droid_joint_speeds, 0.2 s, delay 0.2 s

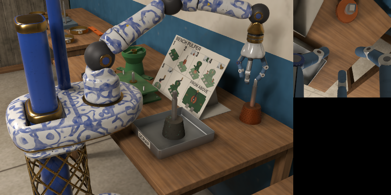R joints -9 57 -56 64 44 80 38, 613 -177 1018, -1 0 -100, 20 -98 0, 56, tips 0 -36 147, 31 18 147, -31 18 147. Torso joints 572. Base. Camera -227 -1137 1564, 34 82 -46, 92 -39 -1

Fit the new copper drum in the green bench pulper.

[0.06, 0.17, 0.06, -0.43, 0.04, 0.18, 0.37, 0.60, 0.000, 0.000, 0.000, 0.000, 0.000, 0.000, 0.000, 0.000, 0.000, 0.000, 0.000, 0.000, 0.00]
